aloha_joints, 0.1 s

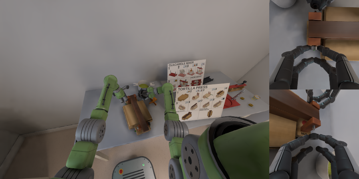R joints 20 -10 74 29 80 -98 -14, 610 -188 89, 44 65 -62, 76 10 64, 22, tips 18 -19 147, 18 19 147, -18 12 145, -18 -11 145. L joints -17 13 69 17 52 -111 62, 586 -35 93, 4 -31 -95, -99 -12 -1, 18, tips 18 16 146, 18 -18 146, -18 -6 142, -18 5 142. Torso joints 734. Base. Camera 112 -18 730, 66 -15 -74, -22 -98 0
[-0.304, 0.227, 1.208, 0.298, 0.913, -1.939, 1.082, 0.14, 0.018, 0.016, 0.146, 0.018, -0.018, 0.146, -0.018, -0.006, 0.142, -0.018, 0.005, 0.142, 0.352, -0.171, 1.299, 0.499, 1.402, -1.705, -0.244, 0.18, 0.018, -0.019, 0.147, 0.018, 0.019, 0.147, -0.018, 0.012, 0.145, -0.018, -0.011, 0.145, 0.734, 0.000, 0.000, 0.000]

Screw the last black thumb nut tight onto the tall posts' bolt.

[-0.304, 0.227, 1.208, 0.298, 0.914, -1.940, 1.082, 0.02, 0.018, 0.002, 0.141, 0.018, 0.003, 0.138, -0.018, 0.000, 0.140, -0.018, -0.001, 0.140, 0.352, -0.171, 1.299, 0.499, 1.402, -1.705, -0.244, 0.06, 0.018, -0.015, 0.145, 0.018, 0.012, 0.145, -0.018, 0.012, 0.145, -0.018, -0.012, 0.145, 0.734, 0.000, 0.000, 0.000]
